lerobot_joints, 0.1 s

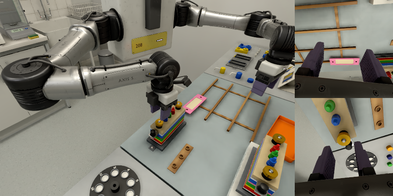R joints 85 49 -89 127 85 -90 163, 408 -189 1021, 0 -1 -100, 100 7 0, 38. L joints 87 33 -81 91 87 -98 58, 569 153 1079, 0 0 -100, 0 -100 0, 68. Torso joints 366. Base. Camera 733 -476 1418, -64 46 -62, 58 81 0
{"right_j1.pos": 84.9, "right_j2.pos": 49.5, "right_j3.pos": -89.5, "right_j4.pos": 126.8, "right_j5.pos": 85.3, "right_j6.pos": -89.6, "right_j7.pos": 163.1, "right_grip.pos": 40, "left_j1.pos": 86.8, "left_j2.pos": 32.5, "left_j3.pos": -80.7, "left_j4.pos": 90.9, "left_j5.pos": 87.4, "left_j6.pos": -97.8, "left_j7.pos": 57.9, "left_grip.pos": 72, "t1.pos": 365.5, "forward.pos": 0.0, "left.pos": 0.0, "turn_left.pos": 0.0}

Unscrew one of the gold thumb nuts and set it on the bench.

{"right_j1.pos": 84.2, "right_j2.pos": 49.6, "right_j3.pos": -89.8, "right_j4.pos": 126.9, "right_j5.pos": 84.4, "right_j6.pos": -89.2, "right_j7.pos": 163.0, "right_grip.pos": 40, "left_j1.pos": 86.8, "left_j2.pos": 32.6, "left_j3.pos": -80.7, "left_j4.pos": 91.0, "left_j5.pos": 87.4, "left_j6.pos": -97.8, "left_j7.pos": 57.9, "left_grip.pos": 72, "t1.pos": 365.5, "forward.pos": -0.1, "left.pos": -0.1, "turn_left.pos": 0.0}
